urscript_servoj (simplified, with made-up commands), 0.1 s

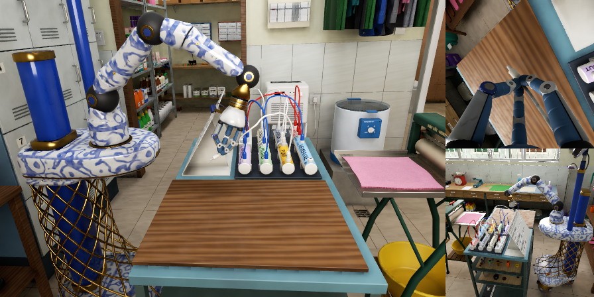R joints 21 42 18 84 -24 77 -22, 501 -125 965, -34 -16 -92, 82 42 -38, 0, tips 0 -6 144, 9 1 147, -6 1 148. Torso joints 564. Base. Camera 592 -1059 1345, -9 92 -37, 100 8 -4
servoj([0.3679, 0.7399, 0.3198, 1.4670, -0.4205, 1.3384, -0.3863])
rq_move(255)
set_thumb([0.000, -0.006, 0.144])
set_index([0.009, 0.001, 0.147])
set_middle([-0.006, 0.001, 0.148])
set_torso([0.564])
set_base([0.000, 0.000, 0.0000])

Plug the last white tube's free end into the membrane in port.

servoj([0.4079, 0.6790, 0.3757, 1.4198, -0.4116, 1.2234, -0.5103])
rq_move(197)
set_thumb([0.000, 0.013, 0.131])
set_index([-0.024, -0.014, 0.119])
set_middle([0.027, -0.016, 0.118])
